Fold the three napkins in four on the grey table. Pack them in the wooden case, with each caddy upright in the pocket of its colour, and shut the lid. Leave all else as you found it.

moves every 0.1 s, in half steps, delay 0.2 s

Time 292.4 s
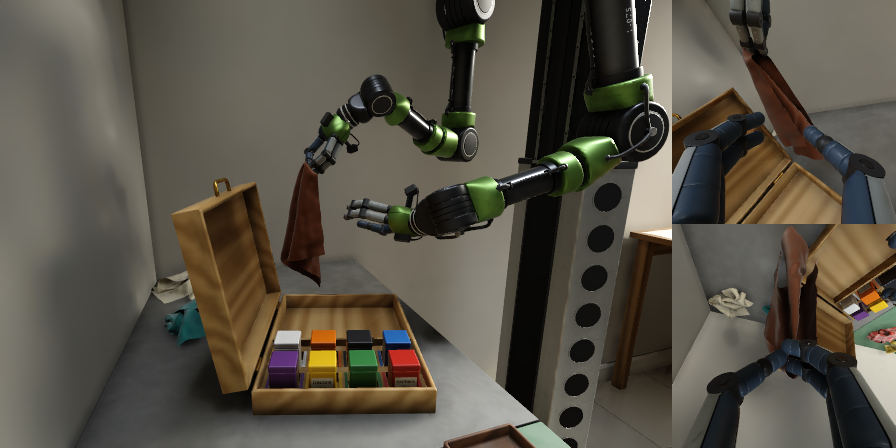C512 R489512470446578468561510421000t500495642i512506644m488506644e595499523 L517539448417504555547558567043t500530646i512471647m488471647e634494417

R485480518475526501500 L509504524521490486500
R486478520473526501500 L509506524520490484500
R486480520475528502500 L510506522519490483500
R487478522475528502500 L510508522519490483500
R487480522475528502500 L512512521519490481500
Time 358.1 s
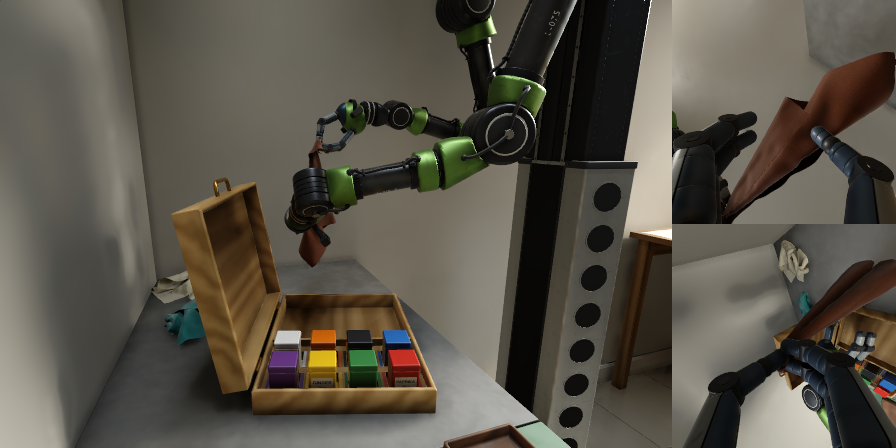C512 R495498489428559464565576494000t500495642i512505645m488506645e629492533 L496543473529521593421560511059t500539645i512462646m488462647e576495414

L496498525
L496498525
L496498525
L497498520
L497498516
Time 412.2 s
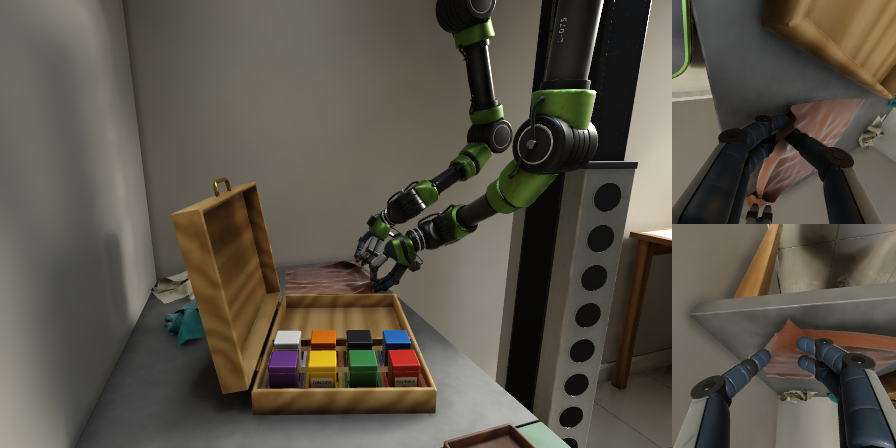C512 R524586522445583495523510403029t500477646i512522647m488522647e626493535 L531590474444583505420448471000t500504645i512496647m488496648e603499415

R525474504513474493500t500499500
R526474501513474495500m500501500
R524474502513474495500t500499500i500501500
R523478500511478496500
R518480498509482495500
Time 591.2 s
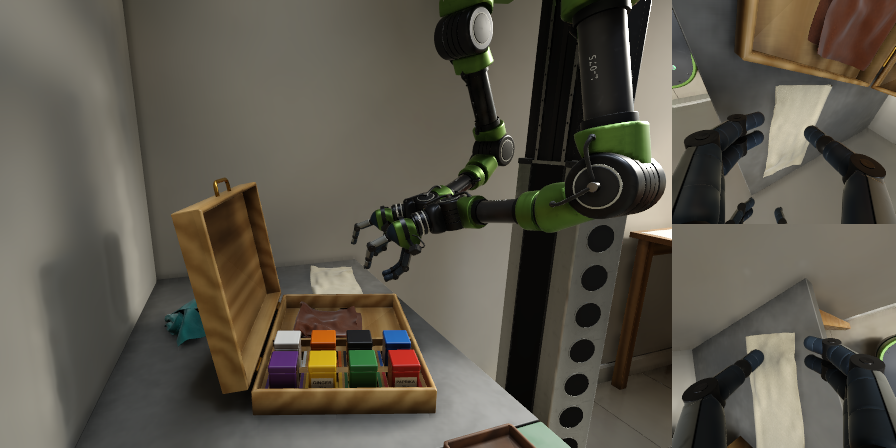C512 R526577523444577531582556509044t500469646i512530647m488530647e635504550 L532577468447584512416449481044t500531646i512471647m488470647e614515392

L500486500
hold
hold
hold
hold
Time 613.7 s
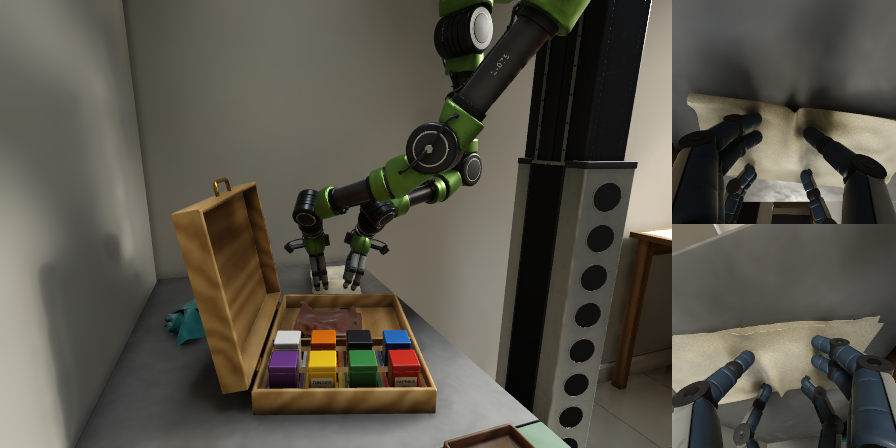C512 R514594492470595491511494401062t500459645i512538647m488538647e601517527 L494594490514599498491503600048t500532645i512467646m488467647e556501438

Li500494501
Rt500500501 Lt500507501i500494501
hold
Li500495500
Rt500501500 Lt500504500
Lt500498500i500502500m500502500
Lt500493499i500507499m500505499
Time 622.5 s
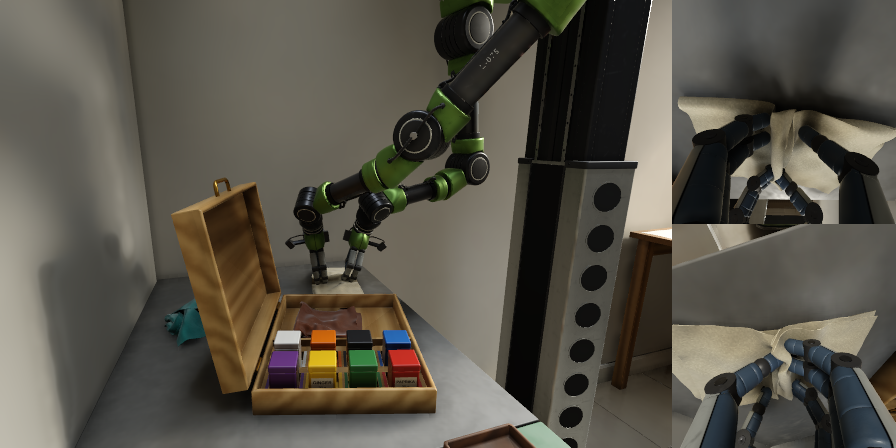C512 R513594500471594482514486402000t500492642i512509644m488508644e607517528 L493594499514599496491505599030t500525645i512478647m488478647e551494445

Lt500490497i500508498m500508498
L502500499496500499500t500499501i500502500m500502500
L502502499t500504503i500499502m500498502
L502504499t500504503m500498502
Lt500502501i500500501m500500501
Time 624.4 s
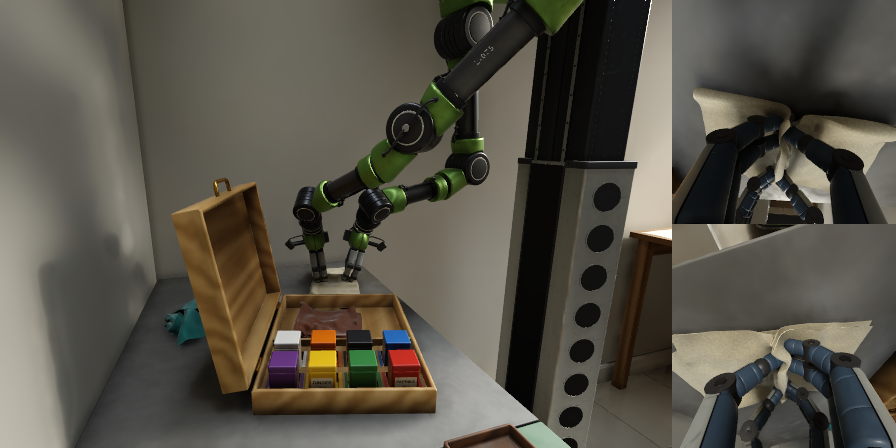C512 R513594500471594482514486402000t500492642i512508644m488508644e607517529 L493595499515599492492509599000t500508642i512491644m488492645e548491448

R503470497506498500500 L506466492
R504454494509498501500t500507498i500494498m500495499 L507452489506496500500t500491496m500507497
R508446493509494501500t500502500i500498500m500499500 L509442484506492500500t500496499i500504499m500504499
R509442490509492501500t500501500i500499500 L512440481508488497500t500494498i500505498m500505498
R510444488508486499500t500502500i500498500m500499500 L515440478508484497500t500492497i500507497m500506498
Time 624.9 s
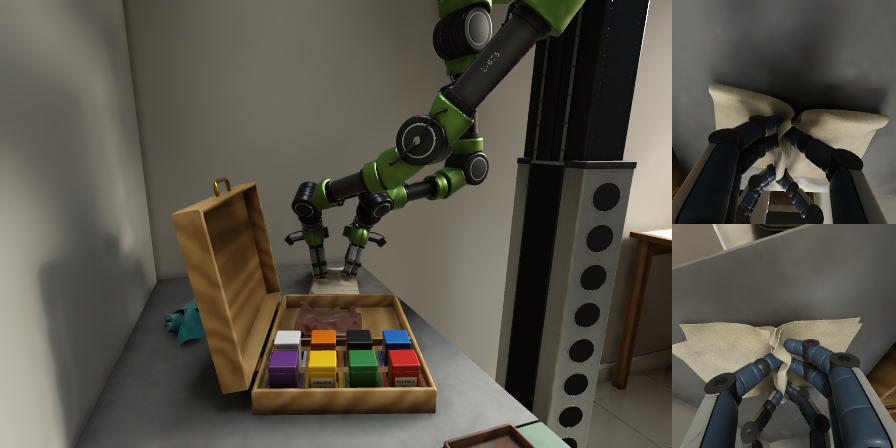C512 R513590500471595485514489402000t500492643i512508645m488508644e607517529 L494590498515599494491507599000t500507642i512492645m488493644e553497444

R510444486508484499500 L517444475508482497500t500490496i500509497m500508497
R514448485508482499500m500498500 L519446470508482497500
R517450483506480500500i500497499 L520450467508480497500
R519452483506480500500t500503499 L523452464508480497500m500509496
R520454480506480498500i500496499m500497499 L525454462507480495500t500490495i500510496
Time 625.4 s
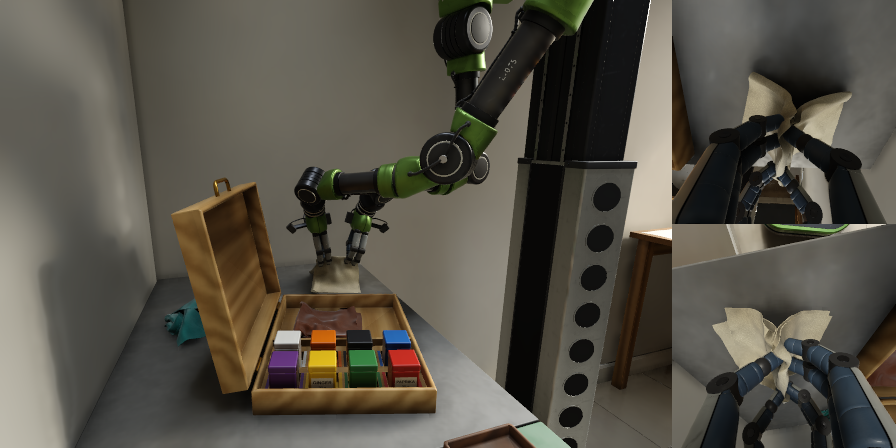C512 R515579497473596488524495403000t500492644i512509646m488509645e608516531 L496579494517599501480502598000t500507643i512492645m488493645e563505435

R520456480506480498500 L526456459507480495500
R522458477508480497500 L526458459507480495500
R521460476508478499500 L529462458506478498500t500494498i500506498m500505498
R523462475508476499500 L529464458506476500500t500496499i500505498m500504499
R523466475507474502500 L533466456506474500500t500497499i500504498m500503499
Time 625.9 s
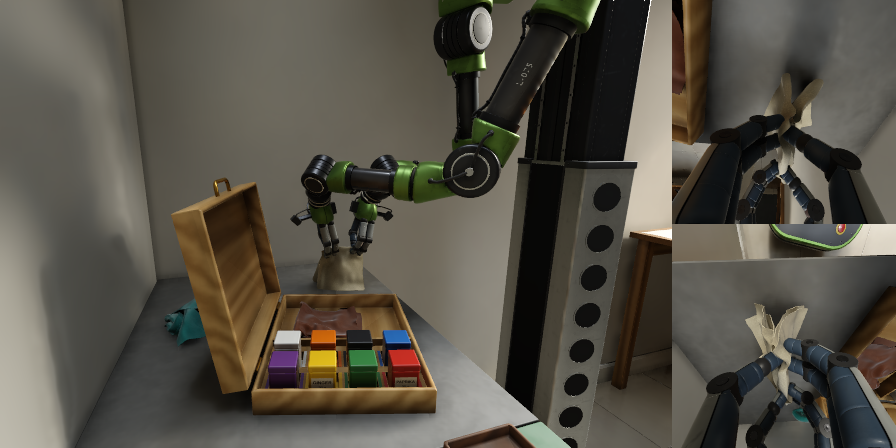C512 R519571494476596489537498407000t500492644i512508646m488508645e610516533 L501570487519598509467498594000t500507643i512492646m488493645e573511428

R523468475507474502500 L535468456508474499500t500497499m500503499
R523470475507474502500 L534470454508474499500i500503499
R524472472506474500500 L536472453506474500500
R524474472506474500500 L536476453506474498500
R524478472506474500500 L537478455506476498500
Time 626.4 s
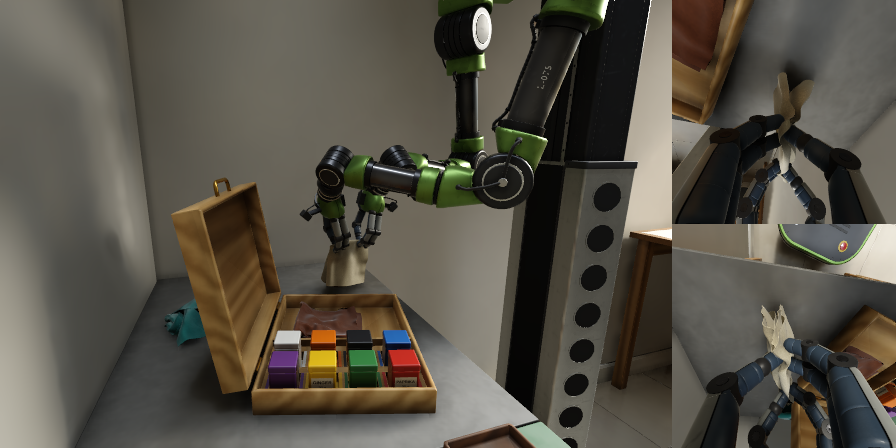C512 R523564489477597489552503415000t500492644i512508646m488508645e610515536 L506564478517597517451493587000t500507643i512492646m488493645e584515421

R521482476506478500500 L533482461506480498500
R518488479504482501500 L527486469504484501500
L518492479
R508496493 L511496490500494500500
R503498497500498500500
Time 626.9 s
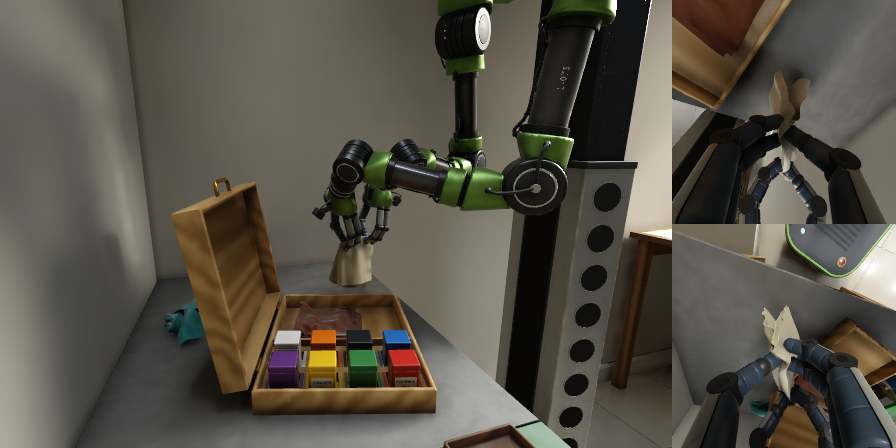C512 R527561484479597490564506424000t500492644i512508646m488508645e609515538 L512560471514596523439491579000t500507643i512492646m488493645e595517416

hold
hold
hold
hold
hold
hold
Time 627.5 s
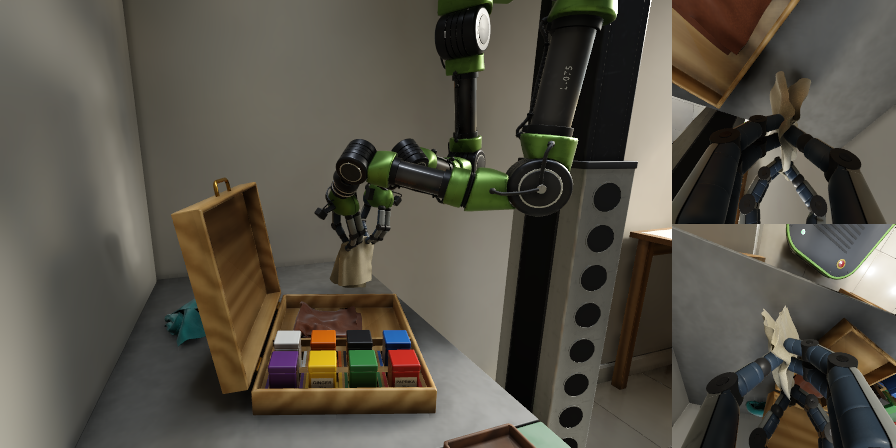C512 R527560483479597490565506425000t500492644i512508646m488508645e609515538 L513560470514596523438491578000t500507643i512492646m488493645e597517415

R499504503 L499506503
R496510506 L496512506
R491518512 L490520512
R486524515 L486526515
R484526521 L482528521
R481526524 L479528524
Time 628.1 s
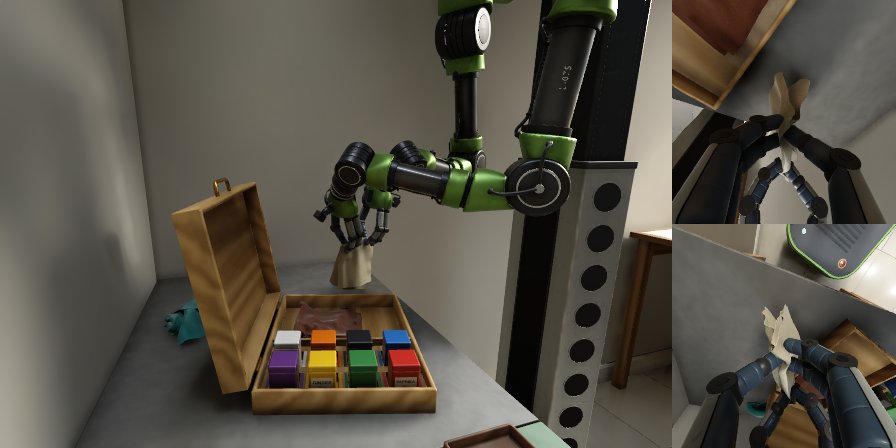C512 R526562484479597490565506425000t500492644i512508646m488508645e609515538 L512562471514596523438491578000t500507643i512492646m488493645e596517415

R478524527500500500500 L477524525500500500500
R476522528 L475522526
R474522528499500498500 L474520528499500498500
R474522528497500499500 L474522528
R476524528 L474522528497500499500
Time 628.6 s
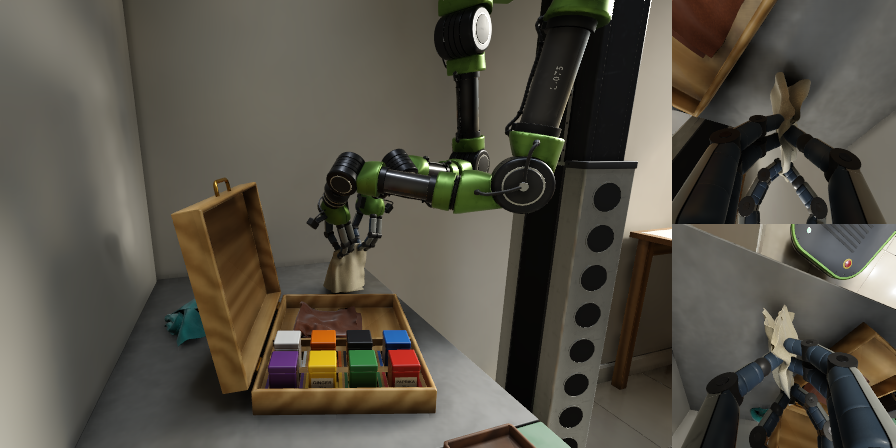C512 R522567489479597490565506425000t500492644i512508646m488508645e611515537 L507567476515596522438491578000t500507643i512492646m488493645e591517417

R476524528497500499500 L476524528497500499500
R478526527497498499500 L478524527497500499500
R477526525497498497500 L479526524497502499500
R479528524 L479528524497502499500
R479528524497500497500 L479528524497502497500
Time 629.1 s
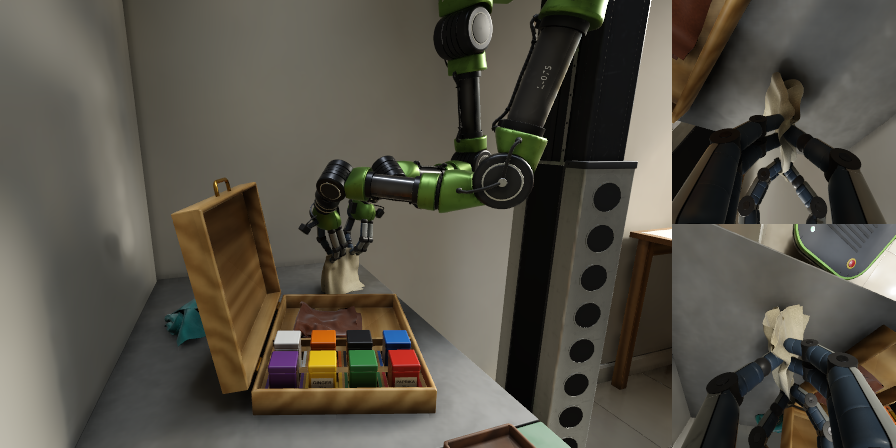C512 R517572495481597488566503425000t500492644i512508646m488508645e612515534 L502572481516596521438494578000t500507643i512492646m488493645e584515421

R479530524 L479530524
R477530525497500499500 L477528525497500497500
R477528525497498499500 L479530524
R479528524497498497500 L477528525497500497500
R479528524 L479528524497502497500
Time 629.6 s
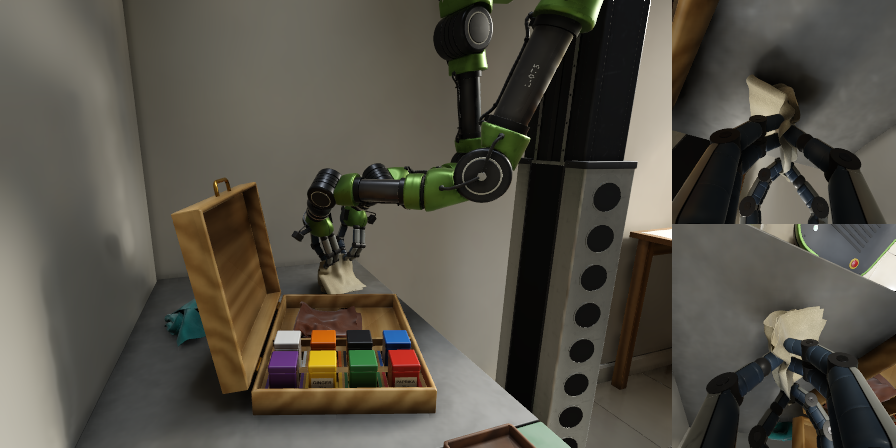C512 R512578499483597486566501425000t500492644i512508646m488508645e612516531 L498578486519596519438497579000t500507643i512492646m488493645e577513425

R479528524497500497500 L477528525
R479528524497500497500 L477528525497502499500
R477528525 L476528523497502499500
R477528525497498499500 L478528523497500499500
R479528524497498499500 L478526523497500497500
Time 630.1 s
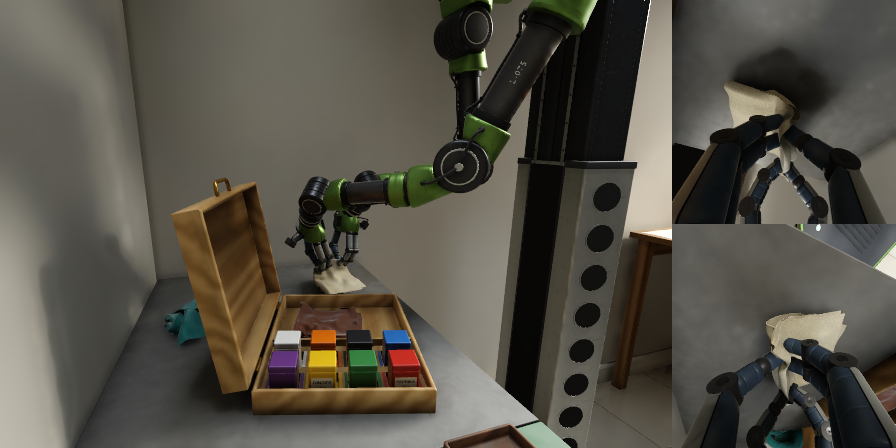C512 R508584504485597483567497426000t500492644i512508646m488508645e609516528 L493584491521596516439500579000t500507643i512492646m488493645e568509430

R482524521 L482522521
R487518517497500499500 L487516517497500499500
R491510512 L493510511
hold
L500500500
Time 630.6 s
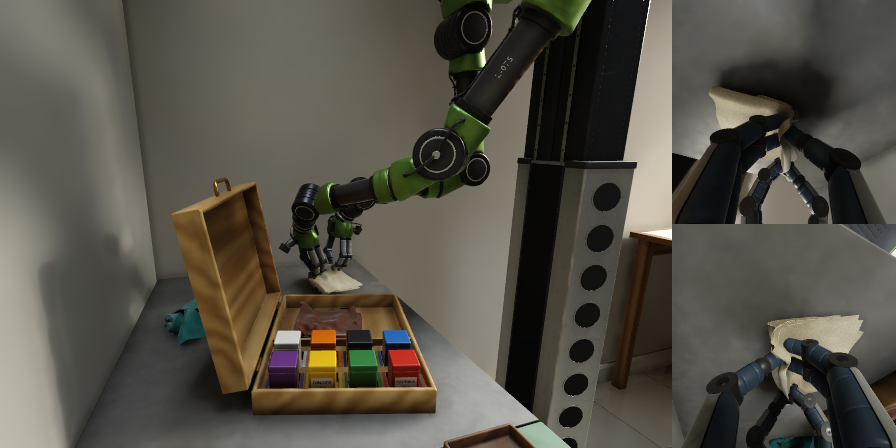C512 R504588508487597481567495426000t500492644i512508646m488508645e606517525 L490589495523596515439502579000t500507643i512492646m488493645e560503435

R502500499
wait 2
R504486494503500501500 L505488496501500502500
R509472490503500503500 L508472493503500503500
R515452484506502504500 L514452485506500504500
R522438479506502506500 L520436478506498506500
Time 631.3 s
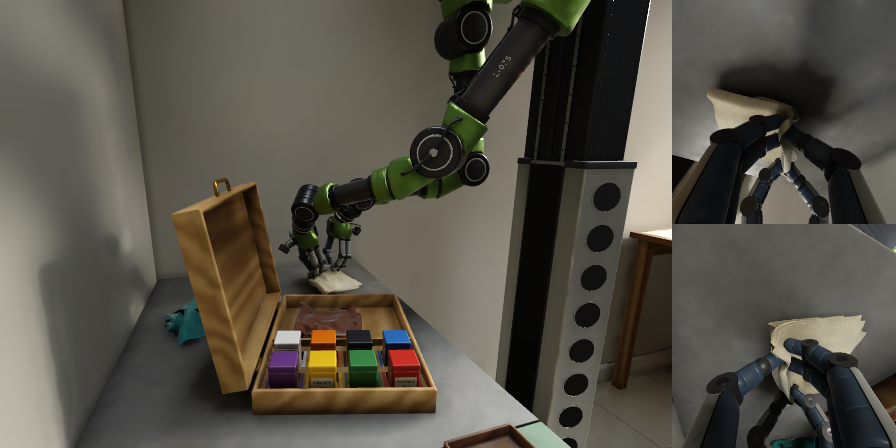C512 R503589509487597481567495426000t500492644i512508646m488508645e606517525 L489589496522596514439502579000t500507643i512492646m488493645e559503436

R524428472509502507500 L526428472507496508500
R527426469509500507500 L529426468508494510500t500495498i500505498m500504498
R527428467507496508500t500504498i500496498m500496499 L530426464510490509500t500494498i500506498m500506498
R526428465506492506500t500506498i500494498m500495499 L533428461510486509500t500492497i500508497m500507498
R528432465504488505500t500508497i500493497m500494498 L533432456507484508500t500491496i500509496m500508497
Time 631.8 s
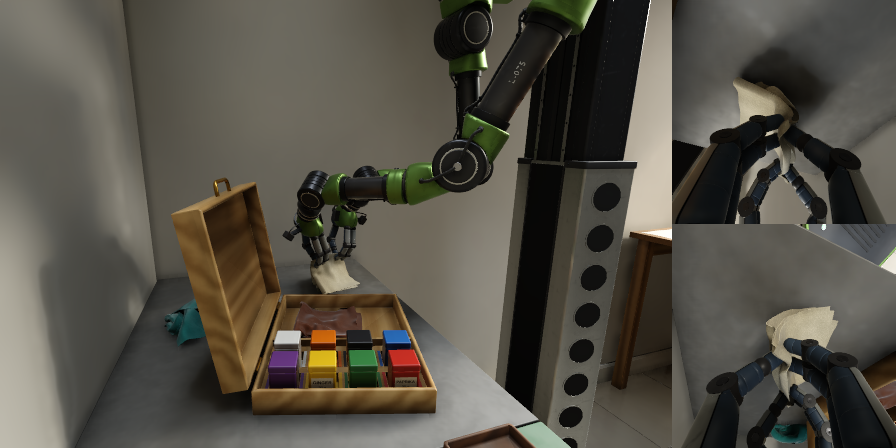C512 R507578505483598486567501426000t500492644i512508646m488508645e610516528 L492578492517597519438496578000t500507643i512492646m488493645e569509430

R527434463504486505500t500504499i500496499m500497499 L537434455507482508500t500489495i500510496m500510496
R528438460504486505500 L538438452507482508500t500488494i500511495
R529442458504486505500 L541442449507480508500
R533448454504484505500 L544448444507480508500
R534454452504484505500t500505498i500495498m500496499 L547454441507480508500
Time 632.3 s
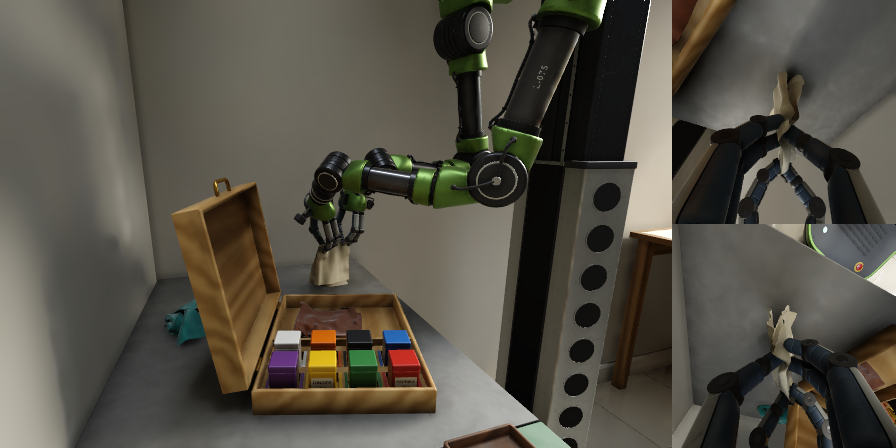C512 R511565499479597488572507430000t500492644i512508646m488508646e613515532 L498565484509596525431488571000t500507644i512492646m488493646e584515422

R534462447504480505500 L550462438507478508500
R536470447504478505500 L552470437505476507500
R537476444503476503500 L554476436503474508500
R537480444503476501500 L554480436502474506500
R537482442501476502500 L555482434502474506500t500493497i500507497m500507497
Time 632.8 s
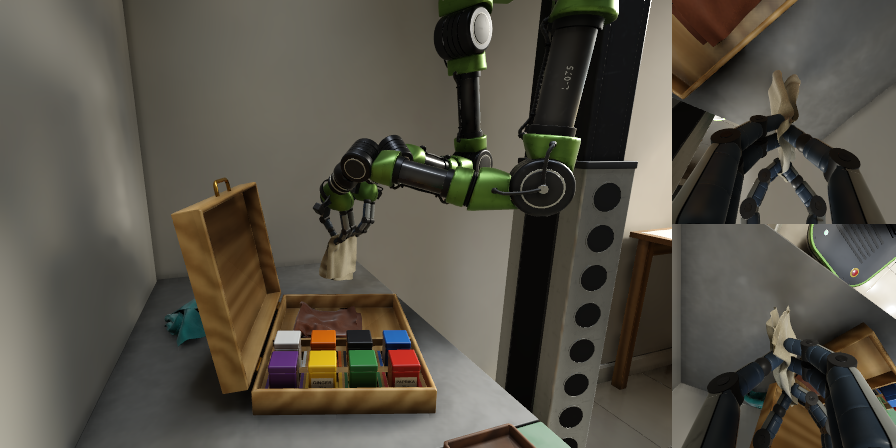C512 R517556489477597489579512440000t500492644i512508646m488508646e612515536 L506556473500595531422480560000t500507644i512492646m488493646e600517414

R537484442501476502500 L555484434501476504500t500494498i500506498m500505498
R539486442501476502500 L557486435501476504500t500497499i500504499m500503499
R539488442501476502500 L557488435501476504500
R539492442501476502500 L557492435501476504500i500505498m500504498
R541492441501476502500 L557494435499476504500t500496498
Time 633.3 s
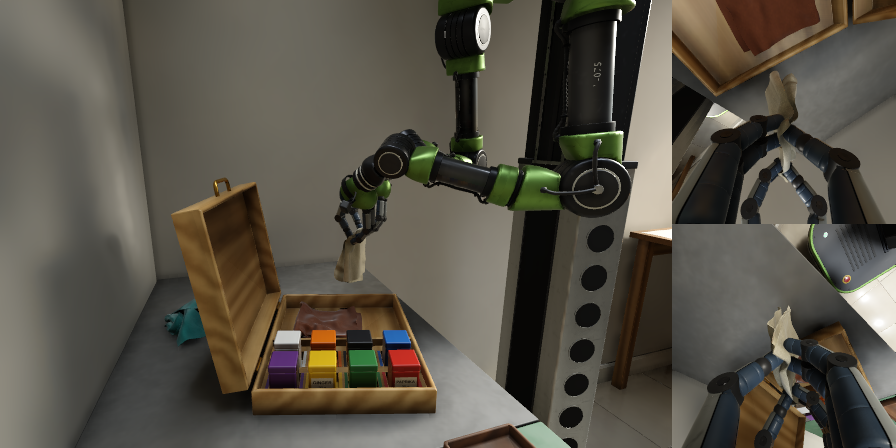C512 R524553478478597487587514453000t500492644i512508646m488507646e610515539 L516553460491595531414477545000t500507644i512492646m488493646e618516408

R541496441501476502500 L557496435499476504500
R540496439501478502500 L556496436499478503500
R539498437500480500500 L555498434499482498500
R539498435499482498500 L552500432497484497500
R539500435499482496500 L550500433496486495500
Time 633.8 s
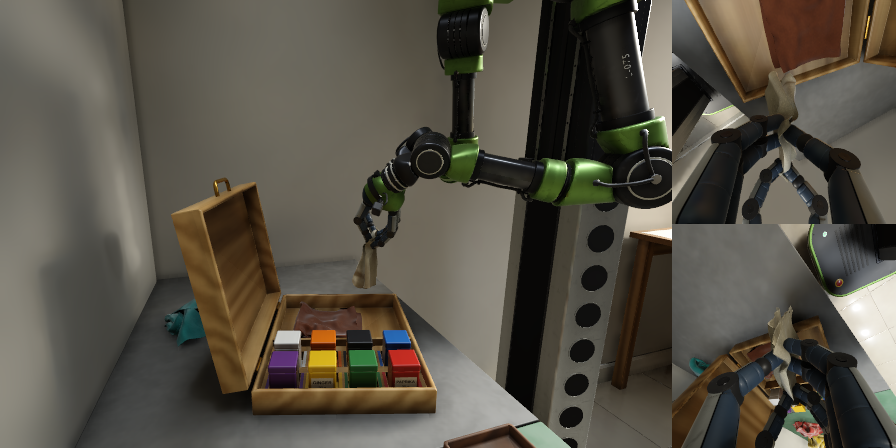C512 R531552466479596484593516468000t500492644i512508646m488507646e606515541 L527552447483594530408474531000t500507644i512492646m488493646e636512405

R540502433499484496500 L550500433496488495500
R540502433499484496500 L550502433495488493500
R542502434497484499500 L552502432497488492500
R543502436497482499500 L556504436495486493500
R547504441497482497500 L557504439495486493500
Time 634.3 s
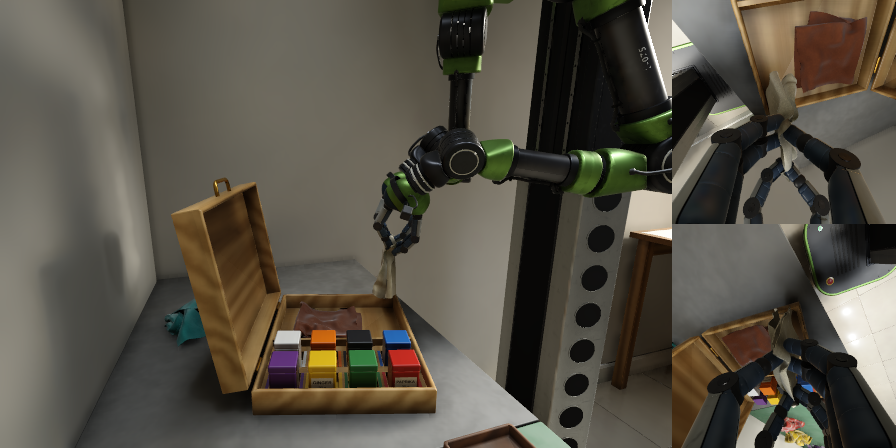C512 R539552453482597482597514479000t500492644i512508646m488507646e601516537 L536552434483595527405477522000t500507644i512492646m488493646e648506410

R553508451496482495500 L564508452495486491500
R559514464495482491500 L568514465493488487500
R559530481493486487500 L565528481493494486500
R555544493493490486500 L557542492492498484500
R538548499 L540550499
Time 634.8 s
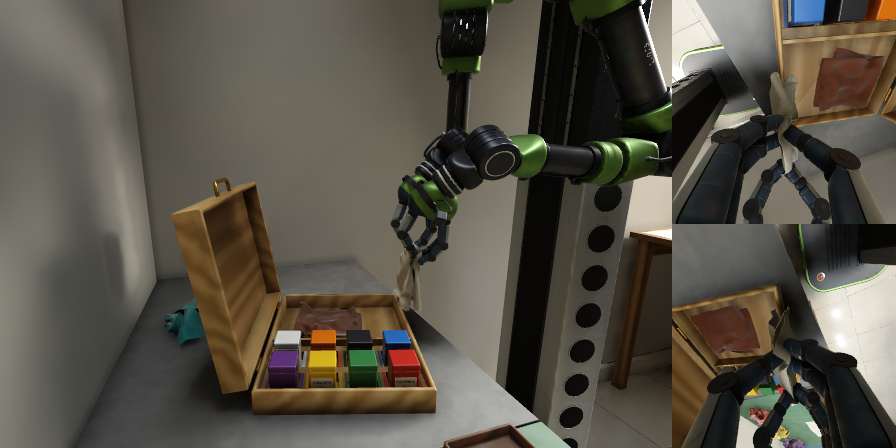C512 R548553442486597478599512490000t500492644i512508646m488507646e598517534 L548553422486596523402483514000t500507644i512492646m488493646e657500422

R523546500 L523546500
R509532501 L511532500
L504518501
hold
hold
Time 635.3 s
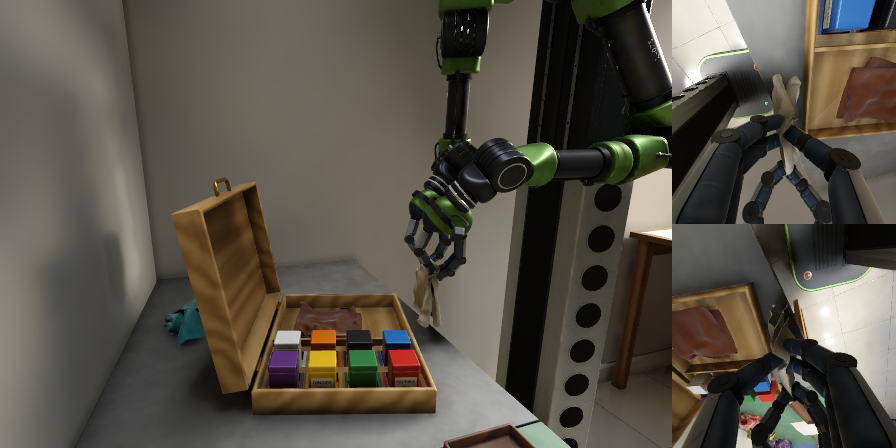C512 R555561441493596475600506494000t500492644i512508646m488507646e598516537 L555561421493598519401490514000t500507644i512492646m488493646e661497422

hold
hold
hold
hold
R500500500 L498500501
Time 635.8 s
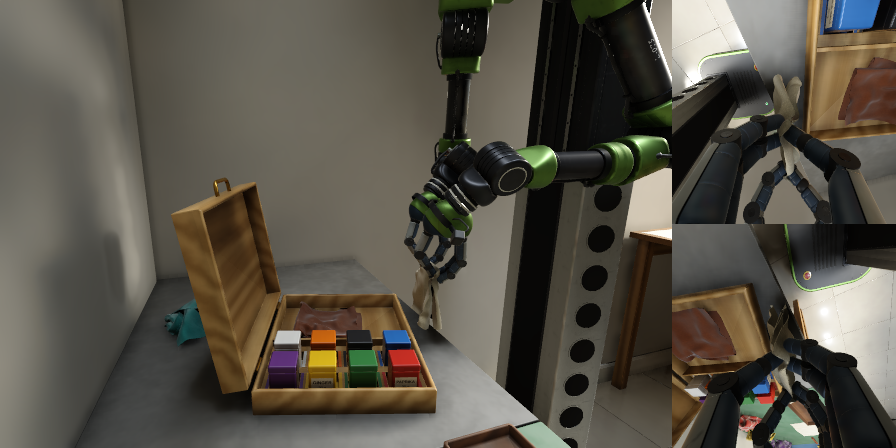C512 R555562441493596475600506494000t500492644i512508646m488507646e598516537 L556562421493598519401490514000t500507644i512492646m488493646e661497422

hold
hold
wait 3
R494504500 L494504502
R487510500502500499500 L488510502
R477518502 L479518501502500499500
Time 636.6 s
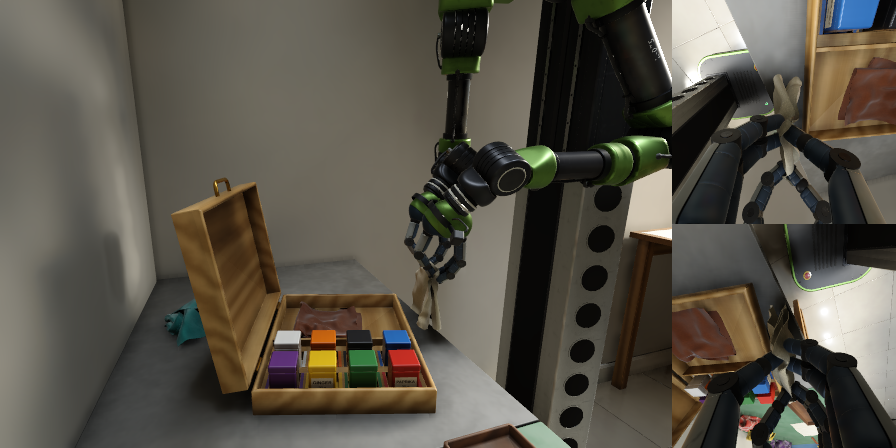C512 R555562441493596475600506494000t500492644i512508646m488507646e598516537 L555562421493598519401490514000t500507644i512492646m488493646e661498422

R468522501504498499500 L470522500
R460522501503498497500 L461522499504500499500
R456520501505498496500 L455520499505500496500
R451516500505500496500 L453516500505500496500
R453516498505500496500 L451514499505500496500
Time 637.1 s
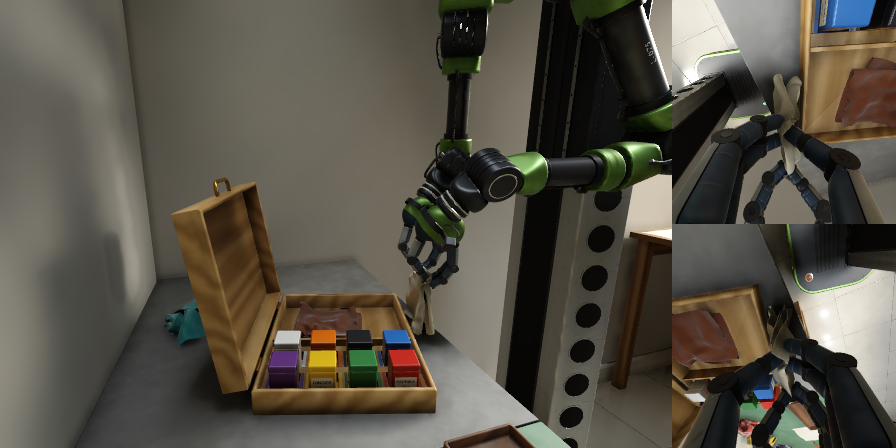C512 R551565441494597476600505495000t500492644i512508646m488507646e599517535 L551565421493598520401490514000t500507644i512492646m488493646e657501420

R451514499503500497500 L453514498505500496500
R453514500503498497500 L451514499505500496500
R451514500503498497500 L453514500505502496500
R451514500502498495500 L451514500504502494500
R451514499 L453514500
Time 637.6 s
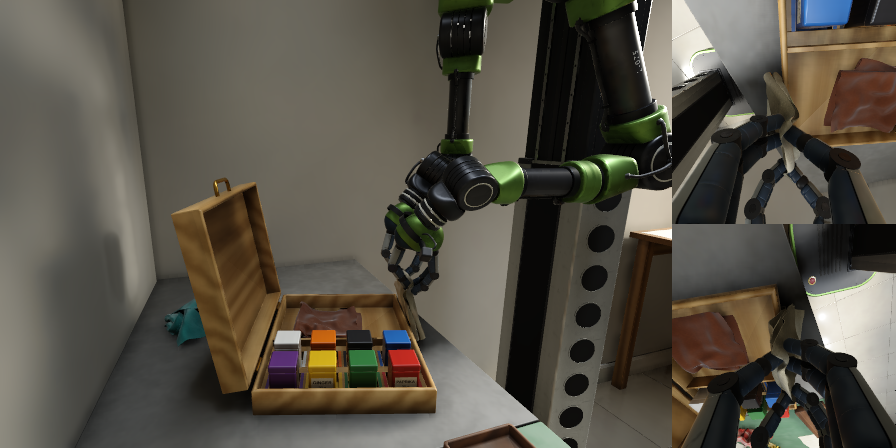C512 R542568441497598479600502495000t500492644i512508646m488507646e598517530 L542568421496597523401493513000t500507644i512492646m488493646e646507419

R453514500501500496500 L453514498502502495500
R453514500501500496500 L453514498502502495500
R453514500502500495500 L451514500
R453514500502500495500 L451514500502500495500
R453514500502498495500 L453516500502500495500
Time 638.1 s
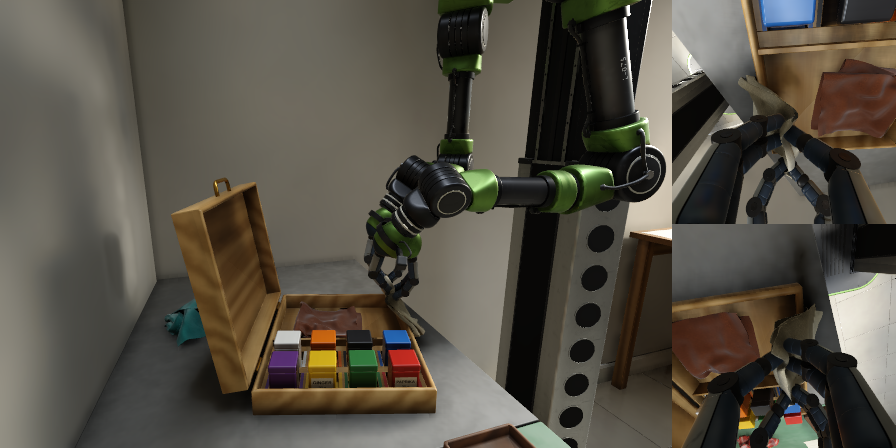C512 R533571441500598480600499496000t500492644i512508646m488507646e596518524 L533571421499597525401496514000t500507644i512492646m488493646e635512417

R453516500502498493500 L453516500504502494500
R451516500502498493500 L453516500504502492500
R453516500503498490500 L453516500503504490500
R453516500503498490500 L453516498505504490500
R453516500504498488500 L453516500504504488500
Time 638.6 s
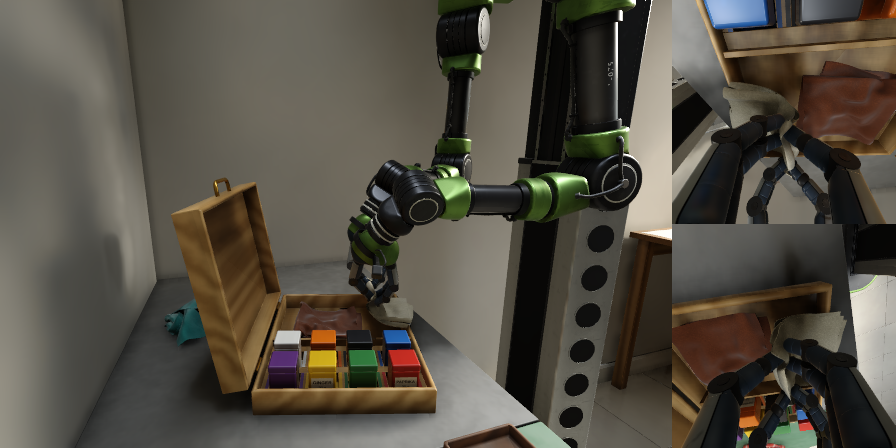C512 R523575441505598481600494497000t500492644i512508646m488507646e591517518 L523575421504596528401500515000t500507644i512492646m488493646e624515415

R453518500504498488500 L453516498504504488500
R453518500504498488500 L453518500502504489500
R454518502502498489500 L453518500502504489500
R453518500502498487500 L455518499502504487500
R454518502502498487500 L455518499502504487500
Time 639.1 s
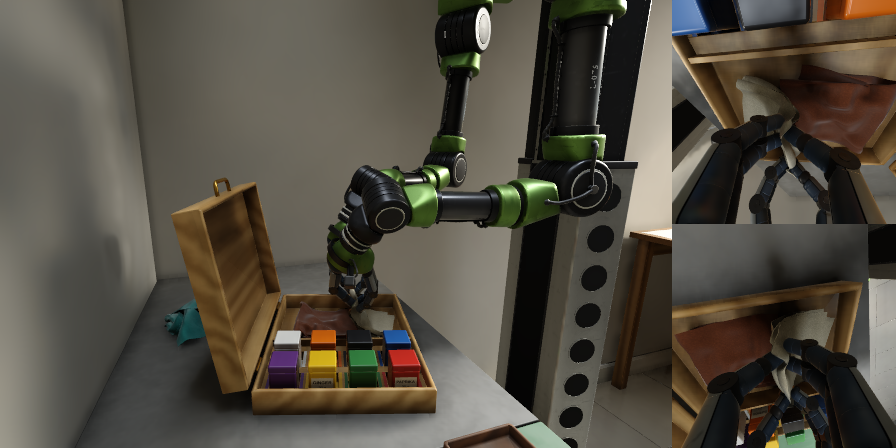C512 R514578441513598484599486498000t500492644i512508646m488507646e584516511 L514578421512595530402507518000t500507644i512492646m488493646e609517413

R455520499502498487500 L455518499500504487500
R454520502500498487500 L453518500500504487500
R453518500499498485500 L453518500500504487500
R454516502499498485500 L454516502499504485500
R460512501500498487500 L460514501500504487500
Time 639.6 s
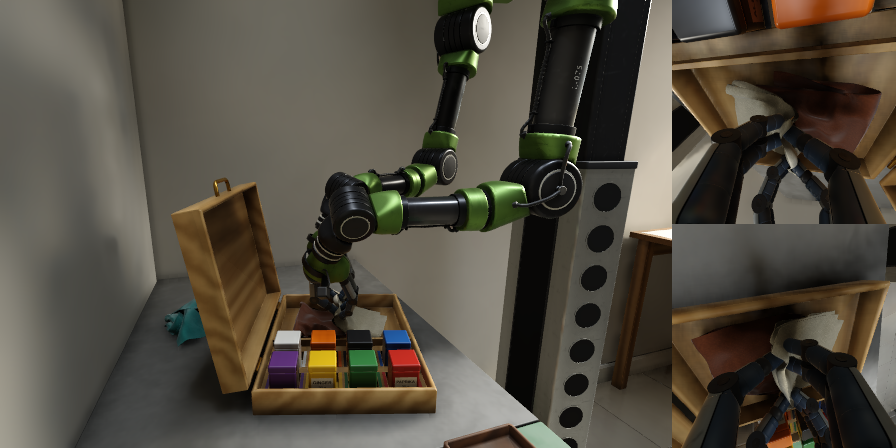C512 R505582440523596485597477499000t500492644i512508646m488507646e574514505 L505582421522593530404516521000t500507644i512492646m488493646e595517411

R468510501500498489500 L468510501500504489500
L481506500
R492502501
hold
hold
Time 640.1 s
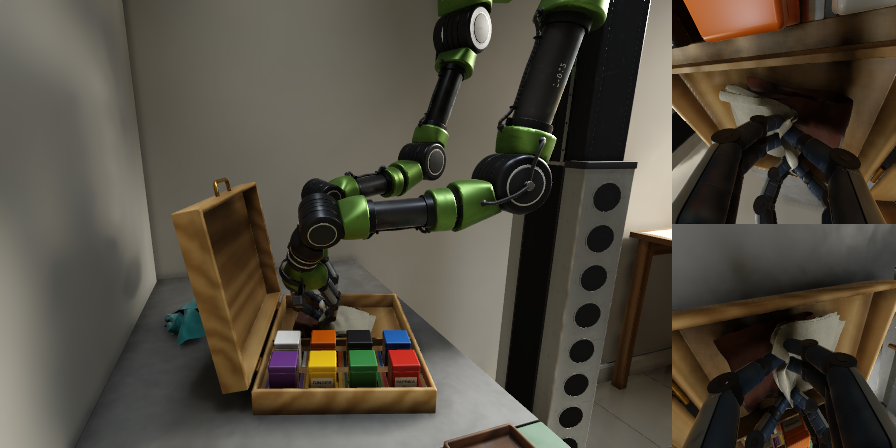C512 R498585441531594485595469501000t500492644i512508646m488507646e564510500 L498585421530591530406524523000t500507644i512492646m488493646e582515410

hold
L501498502
Lt500496499
R498502501t500503499i500497499m500498499 L496500501499500498500t500498499i500503498m500502499
R494502502499500498500t500497501i500502500m500503500 L492502503499500496500t500503501i500498500m500497500
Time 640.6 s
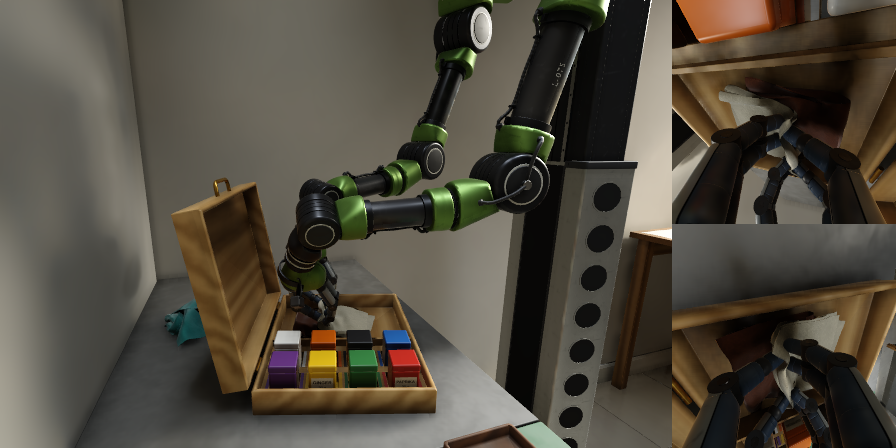C512 R497585440532594485595468501000t500492644i512508646m488507646e564509500 L497585421531590530406524524000t500507644i512492646m488493646e581515410

R494502502t500491501i500508500m500508500 L492500501t500509502i500492501m500491501
R494498500t500493501i500506500m500506500 L494498500t500507502i500494501m500493501
R494494500t500487501i500512501m500512501 L496496499500500500500t500513501i500488501m500487501
R496492501501502502500t500496501i500505501m500505501 L496492501501500502500t500504500i500496500m500496500
R496490501499502504500t500490500i500511500m500511500 L496490501499500504500t500510500i500490500m500490500
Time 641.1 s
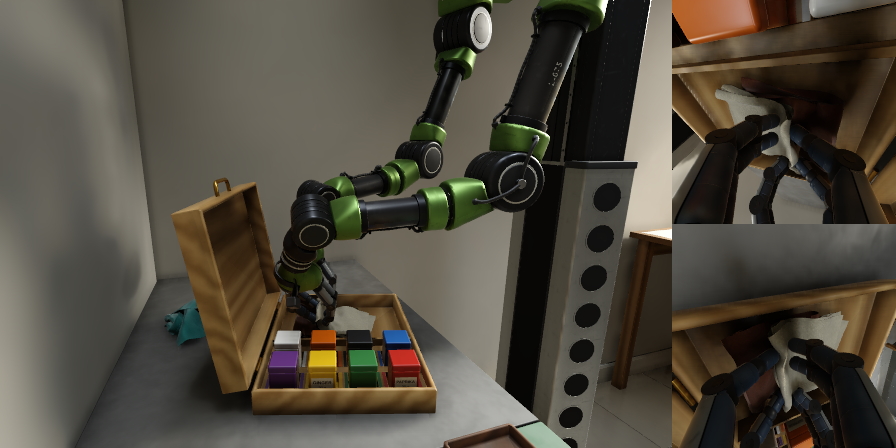C512 R496586440532593485595467501011t500485645i512514646m488513646e563509499 L496586421532590529406526524011t500515646i512486647m488486647e579514410

R496488501500502506500t500497500i500503500m500503500 L496488501500498506500t500502500i500497500m500497500
R496482501499500509500t500489500i500511500m500511500 L496482501499498509500t500510500i500489500m500490500
R496476501500502511500t500497500i500503500m500503500 L498476501500496511500t500503500i500497500m500497500
R498468501500502513500t500493500i500508500m500508500 L498468501500496511500t500508500i500492500m500492500
R498460501500502513500 L498460501500496513500
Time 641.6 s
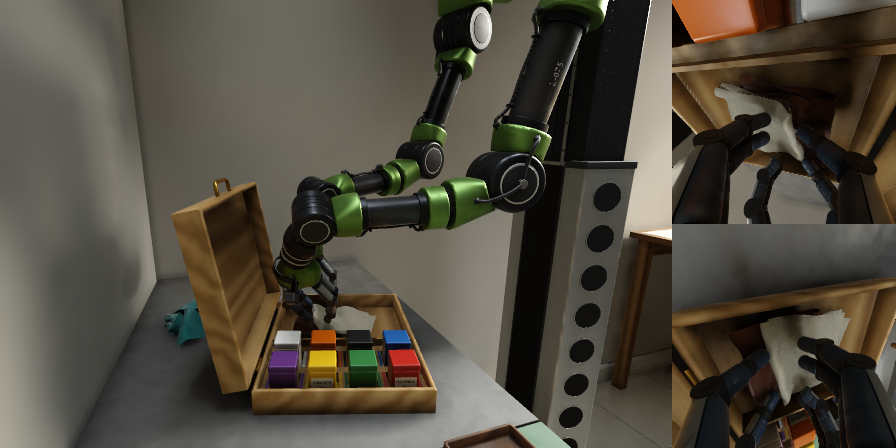C512 R494584440529594485596471500034t500474646i512525647m488525647e563509499 L494584421529591529405523523033t500525646i512476647m488476647e580514410

R501456502500502513500 L499456503500496513500
R501454502499502515500 L503454501500496513500
R504454505499502515500 L504454501499496515500
R508454506499502515500 L508454499499494515500
R511454507499502515500 L510454499499494515500
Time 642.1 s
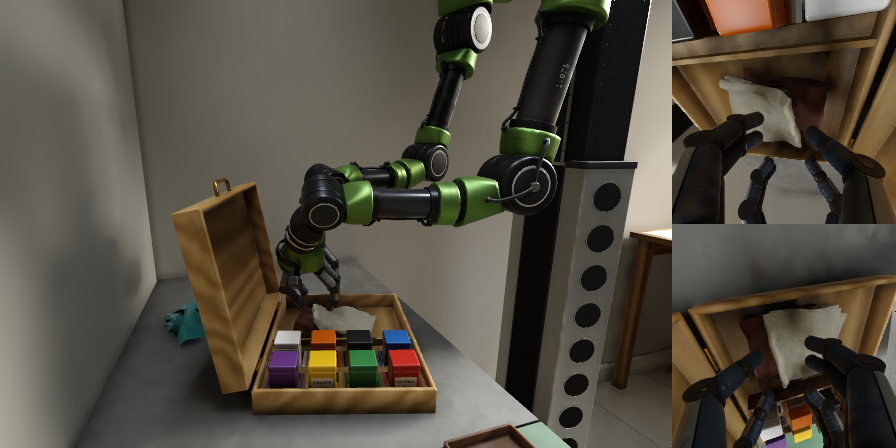C512 R494576440520597485598479499045t500469646i512531647m488531647e567511501 L494576421520593530403514520045t500531646i512470647m488470647e585516410

R513456506499502515500 L511454496499494515500
R515456507500502517500 L515456495499496515500
R518458508501502515500 L517458494501496515500
R519458510501502515500 L521458493501496515500
R521460512501502515500 L523460492501496515500
